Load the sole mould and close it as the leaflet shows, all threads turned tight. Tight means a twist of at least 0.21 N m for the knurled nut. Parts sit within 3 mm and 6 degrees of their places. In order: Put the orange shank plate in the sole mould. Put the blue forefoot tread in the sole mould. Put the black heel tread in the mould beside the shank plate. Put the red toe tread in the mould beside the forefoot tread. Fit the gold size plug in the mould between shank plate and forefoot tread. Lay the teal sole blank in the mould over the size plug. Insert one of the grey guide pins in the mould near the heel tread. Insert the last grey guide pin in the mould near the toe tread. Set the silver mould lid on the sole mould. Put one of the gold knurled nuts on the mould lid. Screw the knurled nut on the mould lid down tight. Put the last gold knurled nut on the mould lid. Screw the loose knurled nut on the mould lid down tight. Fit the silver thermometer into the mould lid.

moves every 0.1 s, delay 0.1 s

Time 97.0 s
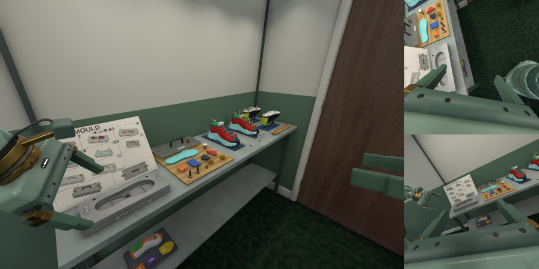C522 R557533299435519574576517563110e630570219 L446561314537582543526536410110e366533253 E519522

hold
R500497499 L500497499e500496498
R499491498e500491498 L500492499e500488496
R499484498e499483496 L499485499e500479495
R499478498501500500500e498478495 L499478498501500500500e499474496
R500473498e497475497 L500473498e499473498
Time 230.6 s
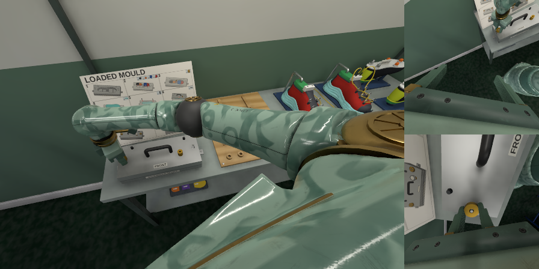C552 R425635324500600500548500412029e496568316 L388550247485583555589536470110e394517146 E463552

R500500500500520500500
R500500500500519500500
R500500500500519500500
R500500500500520500500
R500500500500533500500
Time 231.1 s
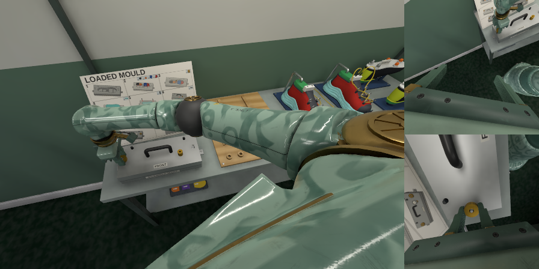C552 R425635324500600500517500401029e496568316 L388550247485583555589535470110e394517146 E463552

R500500500500547500500
R500500500500554500500
R500500500500556500500
R500500500500556500500
R500500500500556500500e500497502
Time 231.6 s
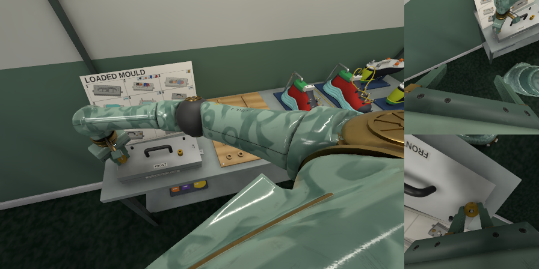C552 R425636324500600500428500431029e496568316 L388550247485583555589535470110e394517146 E463552

R500500500500556500500
R500500500500556500500
R500500500500556500500
R500500500500556500500
R500500500500556500500
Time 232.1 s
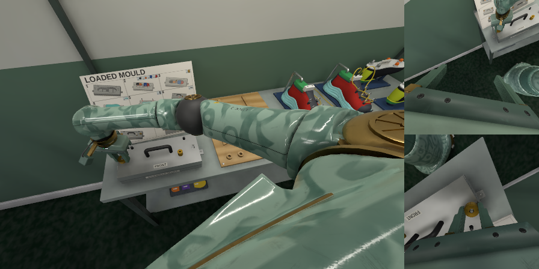C552 R425635324500600501401500516029e496568317 L388550247485583555589535470110e394517146 E463552

R500500500500552500500
R500500500500533500500
R500500500500513500500
hold
hold
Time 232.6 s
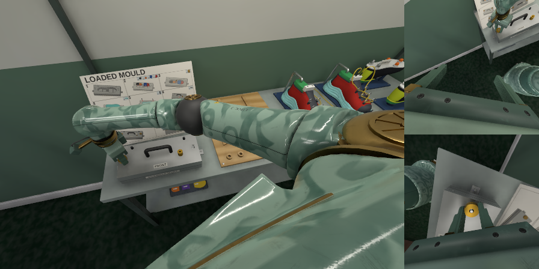C552 R425635324500600501428499569029e496568317 L388550247485583555589536470110e394517146 E463552

R500500500500477500512
R500500500500454500500e499498500
R501500499500445500500
R501499499500445500500
R501499500500444500500
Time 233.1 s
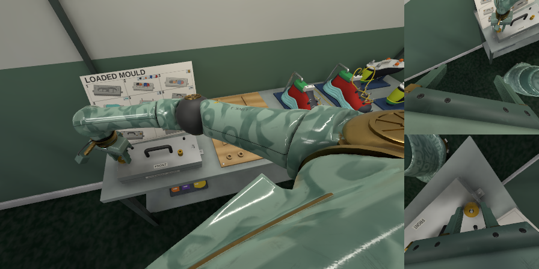C552 R425636324500600501400500504041e497568317 L388550247485583555589535470110e394517146 E463552

R500499500500444500500
R500500500500444500500
R500500500500444500500
R500499500500444500500
R500499500501444500500e499498501
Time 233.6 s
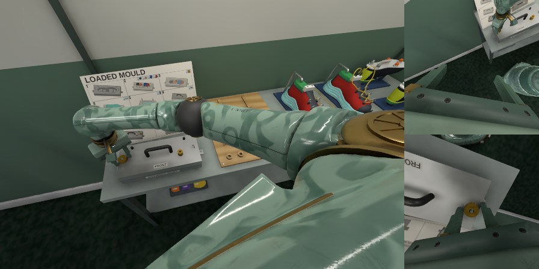C552 R425636324500600500445500417041e496569316 L388550247485583554589535470110e394517146 E463552

R501500500501445500500
R501500500500445500500
R501500499500444500500
R500499500500444500500
R500499500500445500500
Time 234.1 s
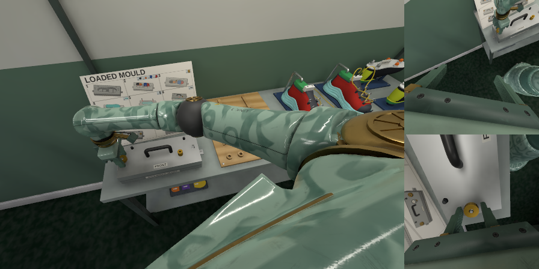C552 R425636324500600500542501409041e497569316 L388550247485583554589535470110e394517146 E463552

R500500500500444500500
R500500500500444500500
R500500500501444500500
R501500499501444500500e500498501
R501500499500444500500
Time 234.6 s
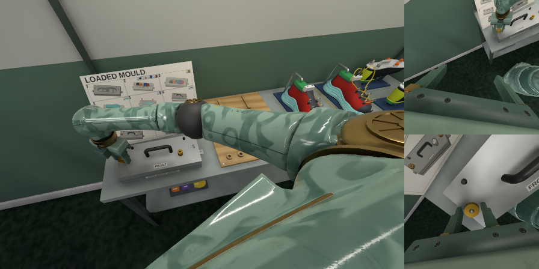C552 R425636324500600501599500488041e496569316 L388550247485583554589535470110e394517146 E463552

R500499500500445500500
R500500500500444500500
R500499500500444500500
R500499500500444500500
R501500500500444500500
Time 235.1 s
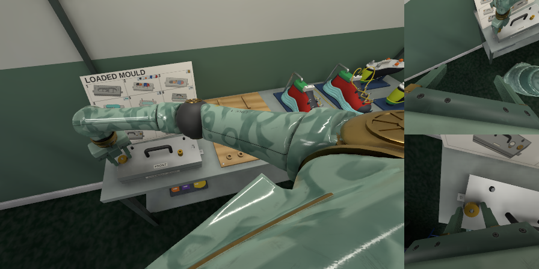C552 R425636324500600501562499578041e496570315 L388551247485583554589535470110e394517146 E463552

R501500500500444500500
R500499500500445500500
R500499500500448500500e500498502
R500500500500467500500
hold
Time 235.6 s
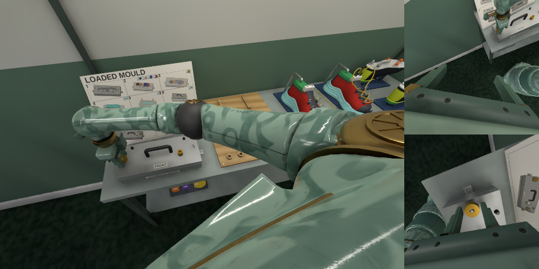C552 R425636324500600501478499598041e496569316 L388550247485583554589535470110e394517146 E463552

hold
R501499499500500500500
hold
hold
R500500500500523500460
